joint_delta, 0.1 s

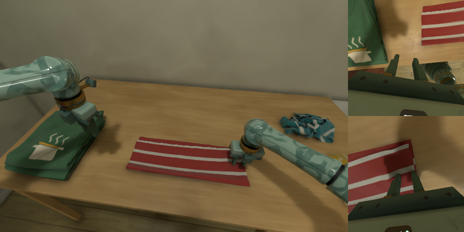R joints 54 34 -68 84 87 -99 76, 484 -214 814, 0 -1 -100, -1 -100 1, 28. L joints 93 68 -92 113 120 -104 59, 421 335 1012, 0 0 -100, -33 -94 0, 36. Torso joints 369. Base. Head 8 45. Camera 135 12 1408, 70 10 -71, 14 -99 0

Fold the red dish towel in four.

R496506502500498505493509 L500499500499500500500500 B500500500
